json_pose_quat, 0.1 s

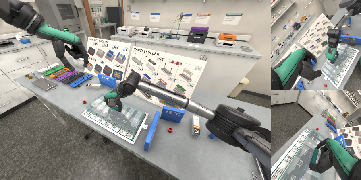R 446 133 935, 1 1 -100, 43 90 1, 35, tips 15 13 124, 15 81 125, 6 45 63, -10 43 56, -22 42 51. L 445 232 1174, 0 -1 -100, -65 76 0, 18, tips 15 -24 125, 15 -70 126, 6 -43 74, -10 -40 66, -21 -39 60. Base. Head 3 36. Camera 125 4 1341, 75 4 -66, 5 -100 -1
{"right": {"position": [0.446, 0.133, 0.935], "rotation": [0.003, 0.221, 0.975, 0.004], "gripper": 0.035, "thumb": [0.015, 0.013, 0.124], "index": [0.015, 0.081, 0.125], "middle": [0.006, 0.045, 0.063], "ring": [-0.010, 0.043, 0.056], "little": [-0.022, 0.042, 0.051]}, "left": {"position": [0.445, 0.232, 1.174], "rotation": [0.002, 0.345, -0.939, 0.002], "gripper": 0.018, "thumb": [0.015, -0.024, 0.125], "index": [0.015, -0.070, 0.126], "middle": [0.006, -0.043, 0.074], "ring": [-0.010, -0.040, 0.066], "little": [-0.021, -0.039, 0.060]}, "base": [0.000, 0.000, 0.000], "head": [0.051, 0.627]}

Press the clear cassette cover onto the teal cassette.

{"right": {"position": [0.446, 0.132, 0.919], "rotation": [0.001, 0.220, 0.975, 0.000], "gripper": 0.020, "thumb": [0.017, 0.051, 0.114], "index": [0.019, 0.044, 0.115], "ring": [-0.010, 0.044, 0.055], "little": [-0.021, 0.041, 0.052]}, "left": {"position": [0.446, 0.233, 1.174], "rotation": [0.003, 0.345, -0.939, 0.002], "gripper": 0.017, "index": [0.014, -0.070, 0.126], "middle": [0.006, -0.044, 0.074], "ring": [-0.010, -0.041, 0.065], "little": [-0.021, -0.039, 0.059]}}
